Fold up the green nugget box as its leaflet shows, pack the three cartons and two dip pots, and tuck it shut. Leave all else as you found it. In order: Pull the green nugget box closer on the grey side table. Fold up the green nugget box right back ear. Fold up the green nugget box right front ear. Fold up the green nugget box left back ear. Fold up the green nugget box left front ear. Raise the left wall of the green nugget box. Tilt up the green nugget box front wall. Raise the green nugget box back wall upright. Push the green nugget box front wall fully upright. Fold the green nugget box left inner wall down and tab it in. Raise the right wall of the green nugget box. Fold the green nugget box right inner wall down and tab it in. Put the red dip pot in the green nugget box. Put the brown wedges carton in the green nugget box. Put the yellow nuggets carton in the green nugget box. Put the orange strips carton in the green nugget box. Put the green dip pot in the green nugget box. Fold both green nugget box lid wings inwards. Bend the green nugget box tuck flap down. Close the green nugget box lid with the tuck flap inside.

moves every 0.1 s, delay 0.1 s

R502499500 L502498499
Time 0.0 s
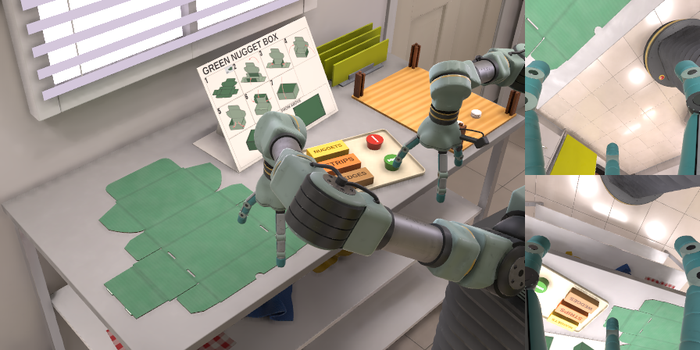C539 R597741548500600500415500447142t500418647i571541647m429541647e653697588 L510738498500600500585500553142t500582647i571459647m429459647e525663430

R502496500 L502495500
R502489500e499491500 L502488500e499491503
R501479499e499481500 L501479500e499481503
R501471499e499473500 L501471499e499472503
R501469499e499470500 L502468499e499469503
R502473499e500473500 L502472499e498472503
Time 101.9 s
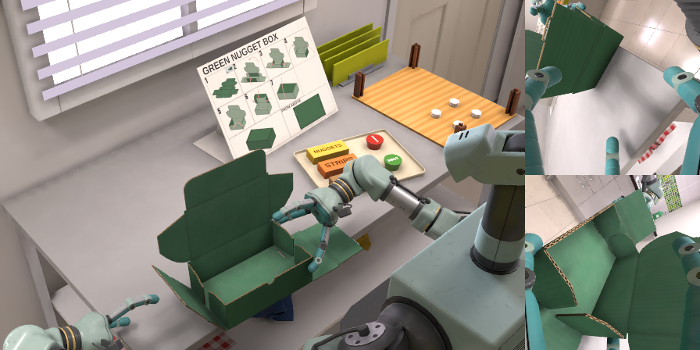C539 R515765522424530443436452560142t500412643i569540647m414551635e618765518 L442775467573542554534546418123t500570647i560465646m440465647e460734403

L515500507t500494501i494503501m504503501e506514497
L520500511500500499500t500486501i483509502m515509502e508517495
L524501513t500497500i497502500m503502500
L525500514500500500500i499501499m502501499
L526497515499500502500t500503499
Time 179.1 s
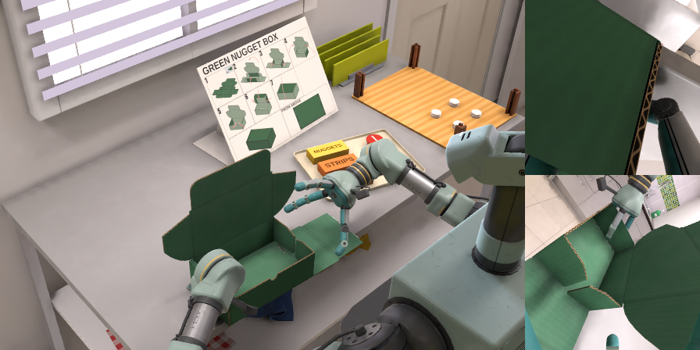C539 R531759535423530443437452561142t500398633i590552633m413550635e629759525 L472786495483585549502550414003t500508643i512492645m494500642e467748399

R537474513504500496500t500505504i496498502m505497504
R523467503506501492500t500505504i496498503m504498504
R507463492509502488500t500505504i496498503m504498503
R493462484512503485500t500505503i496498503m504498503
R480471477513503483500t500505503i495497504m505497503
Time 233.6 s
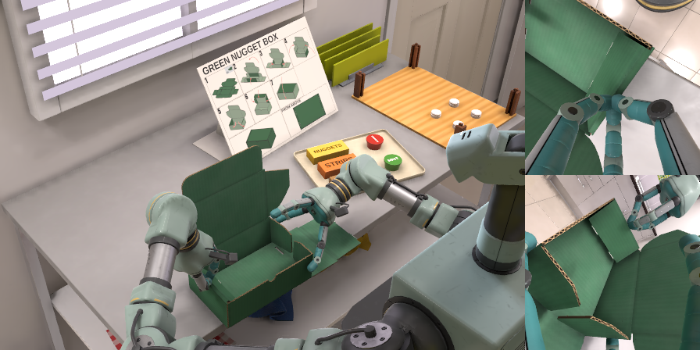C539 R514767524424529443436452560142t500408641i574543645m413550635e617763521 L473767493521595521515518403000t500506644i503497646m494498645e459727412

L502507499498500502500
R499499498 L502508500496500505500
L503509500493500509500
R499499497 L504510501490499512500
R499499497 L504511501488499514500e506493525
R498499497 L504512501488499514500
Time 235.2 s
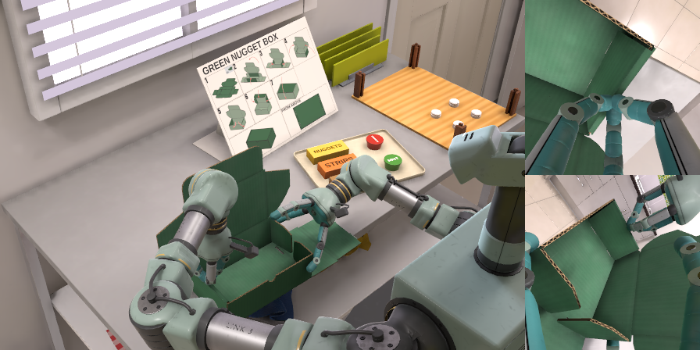C539 R514767523423530443437452561142t500409642i571541646m412552634e617763521 L474767494492600499513500401000t500506644i503497646m494499645e462717426

Rm506496505
Ri502502499m506496504
Ri502501499m505496504 L500513498
L500512498500500499500
Rm505497504 L500510498501500498500
R498499499i499500500m507496505 L499506497502500496500
R499499499t500503501i497498501m509495506 L499502497503500494500
Ri495497502m511494507 L498497496504500493500
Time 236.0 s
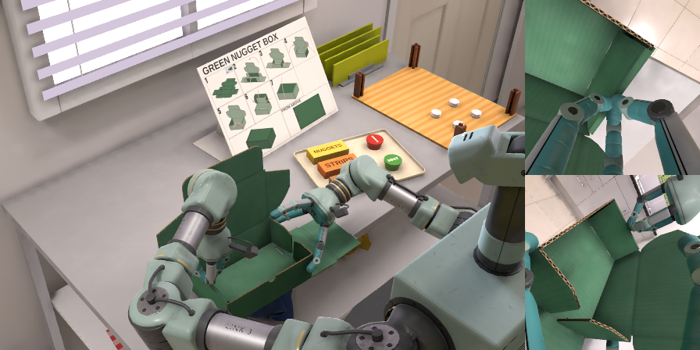C539 R514767524423530443436452561142t500409642i572542645m412551634e617763521 L474767493494600500513501401000t500506644i503497646m494499645e461718425

Ri498499501m509495506 L498493496506500492500t500473480i465522463m535518466
Rm507495505 L498488495507500490500t500486490i478514479m523511481
R501499498i502501499m506496504 L497486494507500489500t500514500i508497497m494494498
Rt500502501i502501499m504496503 L498487493507500489500t500531503i530484501m472481502
Ri503502499m502497502 L497491493506500491500t500529503i532482502m470480503
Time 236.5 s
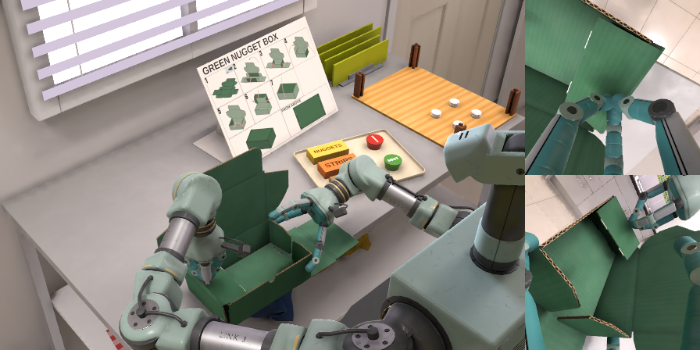C539 R513767524424529443436452561142t500409641i570540646m415550636e617763521 L473764493506600508513507401002t500512643i506496644m492498643e459719419

L498494494505500492500t500525502i527485503
Rt500502501 L498496495504500494500t500512500m488493500
L498498496504500494500
Rm502498502 L499499496504500495500e501510494
L498499495503500495500i501499500e501510493
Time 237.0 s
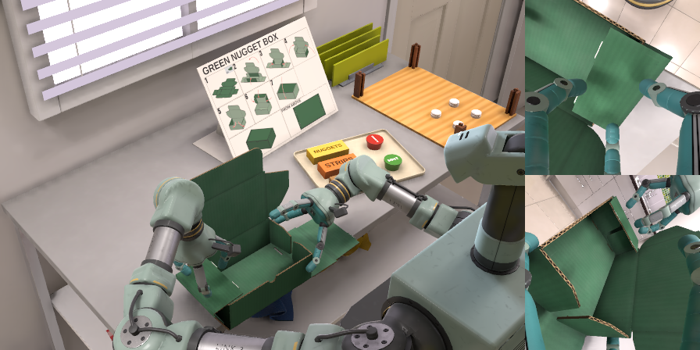C539 R513767524424529442436452561142t500409641i573542645m415550635e617763521 L472762491516598514514512402069t500543647i537479647m463479647e458721414

L499498495503500495500
L499498495503500494500
L499498496504500494500
Ri499499500m504496503 L498499496504500495500
Rt500504502i496498501m506495504 L498499496503500496500
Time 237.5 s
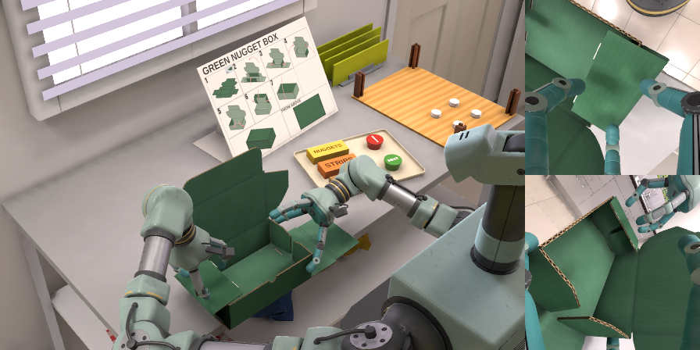C539 R513767524424529442436452560142t500409641i573542645m414550635e617763521 L471762490524595519515516402070t500543647i537479647m463479647e457724410

Ri496497502m507495505 L499499496502500497500
Ri498499501m505496504
Rt500502501i501500500m504497503
Ri502501499m503497502
Ri503502499m502497502
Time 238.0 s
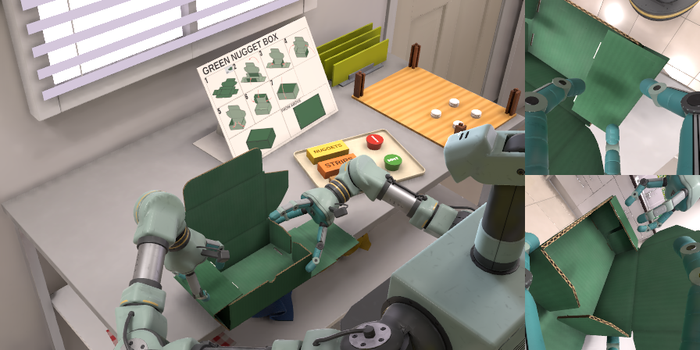C539 R513767524424529443436452561142t500410642i571541646m415550636e617763521 L471762489527594521515517403070t500543647i537479647m463479647e457725409

hold
Rm501498501
Rt500501501
hold
Ri501500500
hold
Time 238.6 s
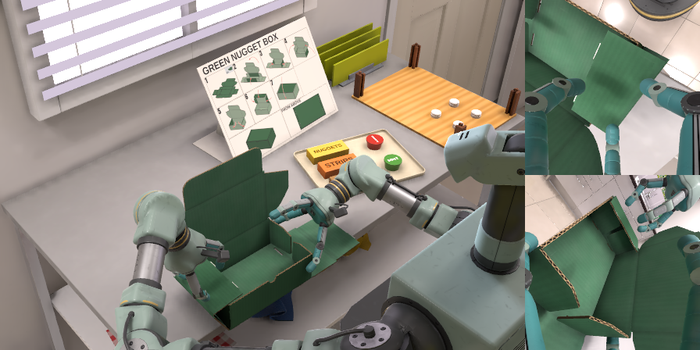C539 R513767524424529442436452560142t500408641i574542645m414550635e617763521 L471762489527594520516517403070t500543647i537479647m463479647e457725408

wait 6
R502498499
hold
hold
hold
L499501496501500499500
L497505493502499498500t500499500i498501500m501501500
L494511489502498497500i499500500
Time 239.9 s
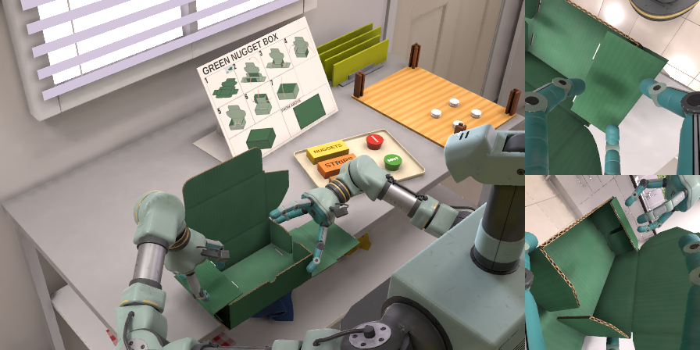C539 R514767524424529442436452561142t500408641i574542645m414550635e618763521 L471762489527594521516517403070t500543647i537479647m463479647e457725407

L494516487502498497500t500497500i498501500m503501500
L497518492t500494499i493504498m507504499
L504518498500499501500t500497500i497502500m503501500
L512517506496500505500t500493499i492505498m508505499
L519518511492500509500t500488497i486508496m515510497
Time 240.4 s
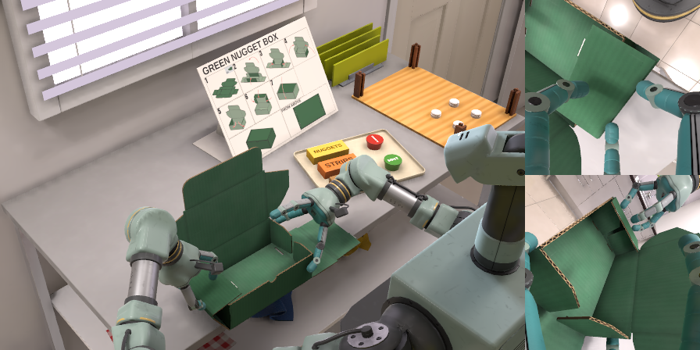C539 R514767523424530443436452560142t500408641i574542645m413550635e618763521 L468767486528593524518519404060t500538646i532481646m467479645e458729404

L523520515488501512500t500482495i480512492m520514494
L524524516486501513500i485509495m517513496
L521530512487501511500t500495500i497502500m506508501
L515537509490500509500t500499503
L508543505491500508500t500505506i506496504m492499507e515521519
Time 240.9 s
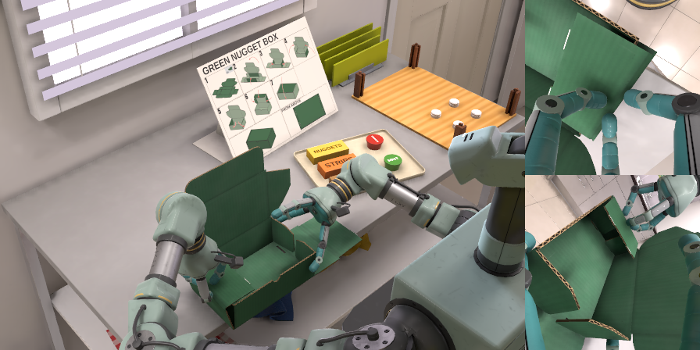C539 R515766523424530442436452560142t500407641i574542645m413550634e617763521 L474769490512599512516510402019t500520639i514492640m488489637e460724416

R497501502500500500500 L497501501500500499500t500509507i507496504m489497508
L495501500501500497500t500508507i505498504m489499508
Lt500508507
hold
R501498497500500500500
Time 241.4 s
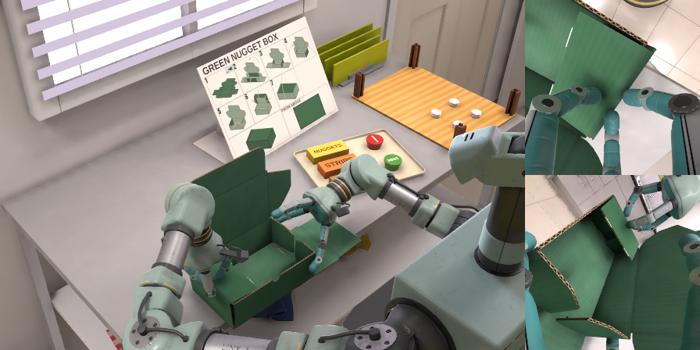C539 R514767525424530442436452560142t500407641i574542645m414550635e617763521 L474768492512599510516508402025t500523642i520488644m488493639e459723417

L502506497501500501500t500500502i496502499m495497504
Lt500495499i488506495m502501500
Lt500499500i493504497m499500502
Lt500502501i498501499m497499503
L501503498t500508503i507496503m491497505
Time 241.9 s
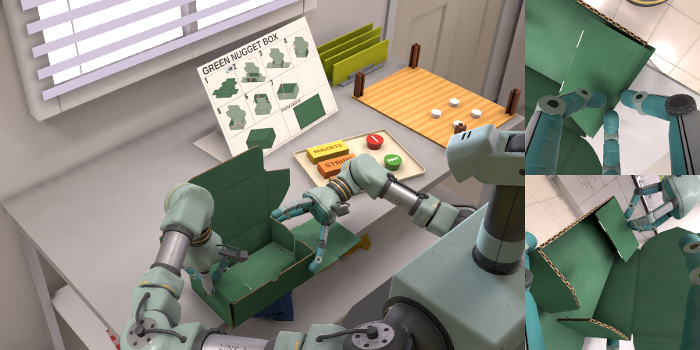C539 R514767524424530442436452560142t500408641i574542645m413551634e618763521 L474768491511599511516509402015t500518642i512493641m489492640e459724416

L500500497t500517505i517491505m481491507
L499496496500500499500t500524505i522487505m474487507
L497493494502500498500t500524504i519489503m473485506
L495491493504500495500t500513501m479487503
L494491491507500492500t500504500m485490501
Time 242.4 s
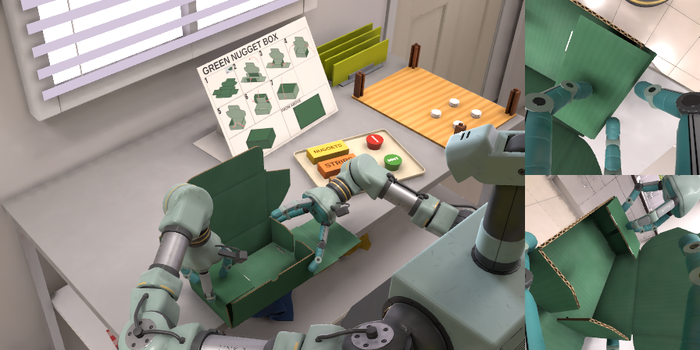C539 R514767524424530442436452560142t500408641i574542645m413551634e618763521 L473767490512599512516510402065t500542647i535480647m466481646e458723414

L494493489508500490500m497498500
L493494488509500489500m502501500
L493495488509500488500m504503500
L493495489510499488500m503502500
L493496489510499488500
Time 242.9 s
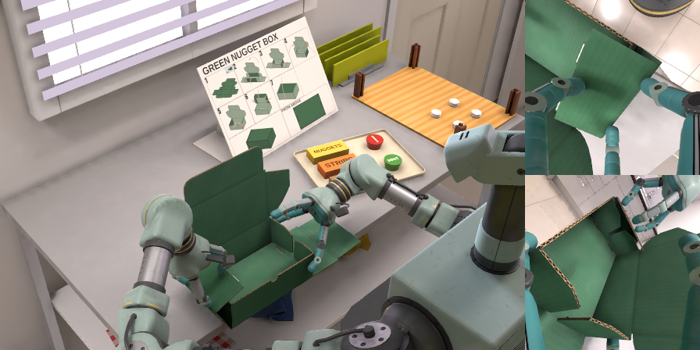C539 R514767524424530442436452560142t500408641i574542645m413551634e618763521 L471764486527593523519519404073t500544647i538478647m461478647e457727404

L494497489509499489500
L494497491507500491500
L496497494505500494500
L498498496
hold
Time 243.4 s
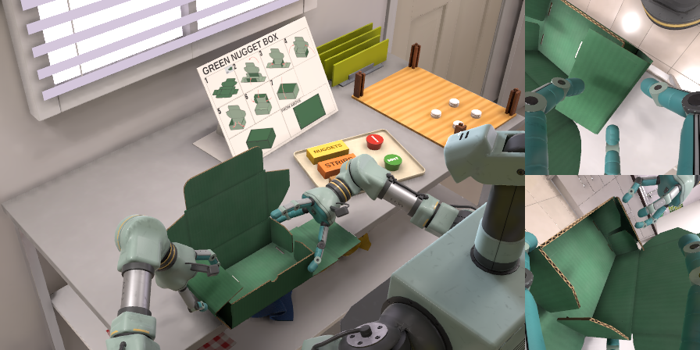C539 R514767524424530442436452560142t500408641i574542645m413551634e618763521 L469763484537587532522525406072t500544647i538478647m462478647e457730398

L501501499
L502505500
L502512500
L502519500
L502521500
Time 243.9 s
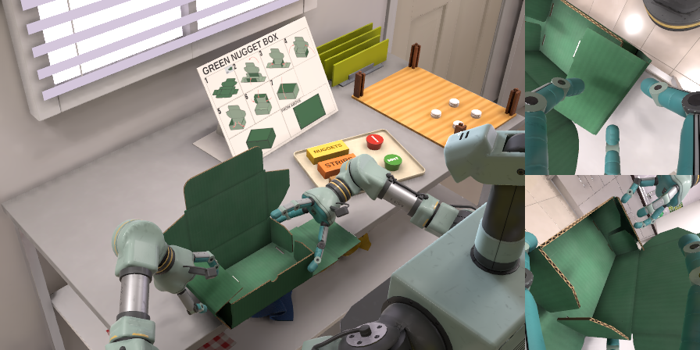C539 R514767524424530442436452560142t500408641i574542645m413551634e618763521 L469767484538587532522525406072t500544647i538478647m462478647e458732397

L502518500501500500500
L502512500
hold
hold
hold
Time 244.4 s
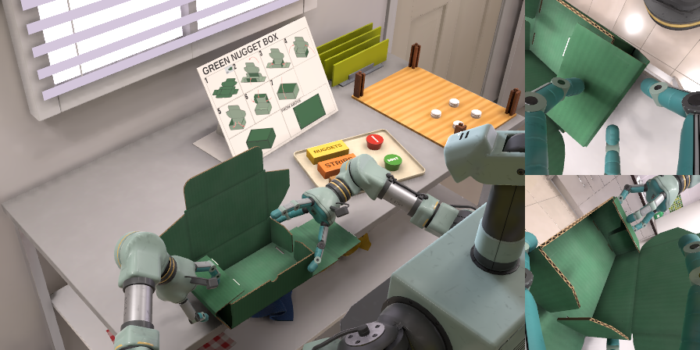C539 R514767524424530442436452560142t500408641i574542645m413551634e618763521 L469772484538587533522526406072t500544647i538478647m462478647e459735397

hold
L503498502
L505497506i499501500
L509497511499500500500t500495499i493504498m507504499
L513497514498500501500t500488498i485509496m515509497
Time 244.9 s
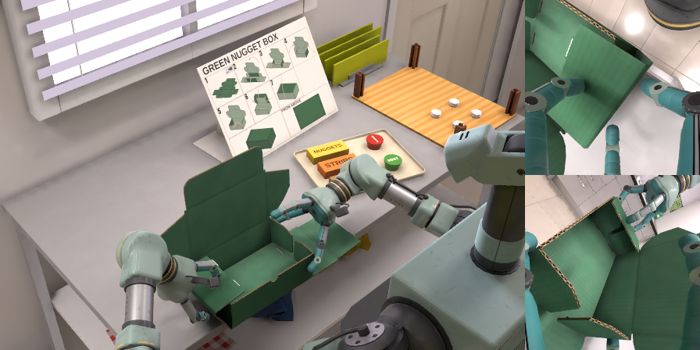C539 R514767524424530442436452560142t500408641i574542645m413551634e618763521 L470772486538587533522526406070t500543646i537479647m463479646e459735398

L516499515498501501500t500481496i477513493m523513493
L518500515497501503500t500501501i501499501m499499501
L516502511495501506500t500508502i510494503m490493503
L513504509491501510500
L508504506488500514500t500503501i505497502m492494502
